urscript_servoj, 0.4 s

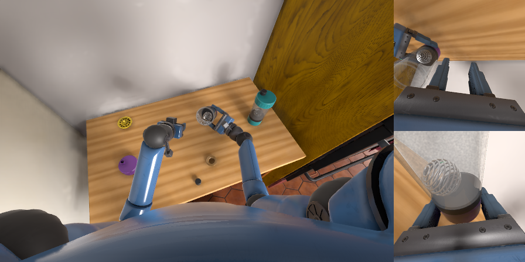R joints 7 1 78 96 -46 38, 602 -123 78, 79 62 -6, 51 -58 64, 74. L joints -23 -4 127 1 -80 5, 492 38 161, 62 -27 -74, 34 94 -6, 40. Torso joints 737. Base. Camera 96 -6 795, 49 -5 -87, -9 -100 0
servoj([0.1296, 0.0218, 1.3575, 1.6721, -0.7986, 0.6702]) # right
rq_move(54) # right
servoj([-0.4008, -0.0717, 2.2108, 0.0120, -1.3993, 0.0808]) # left
rq_move(148) # left
set_torso([0.737])
set_base([0.000, 0.000, 0.0000])

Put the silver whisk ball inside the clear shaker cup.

servoj([0.1383, 0.0476, 1.3746, 1.4410, -0.8265, 1.1236]) # right
rq_move(79) # right
servoj([-0.1070, 0.0889, 2.0285, 0.1457, -1.6284, -0.0758]) # left
